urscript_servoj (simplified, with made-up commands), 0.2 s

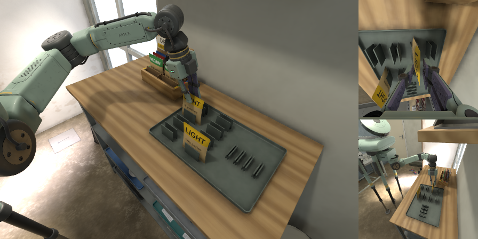R joints -40 94 72 107 -99 -88 32, 708 -176 125, 12 -29 -95, 97 -17 18, 22. Torso joints 618. Base. Camera 268 -412 502, 59 39 -71, 56 -83 2
servoj([-0.6954, 1.6437, 1.2534, 1.8664, -1.7267, -1.5333, 0.5609])
rq_move(209)
set_torso([0.618])
set_base([0.000, 0.000, 0.0000])

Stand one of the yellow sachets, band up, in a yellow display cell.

servoj([-0.6970, 1.6430, 1.2531, 1.8660, -1.7267, -1.5339, 0.5630])
rq_move(236)
set_base([0.000, 0.000, -0.0001])
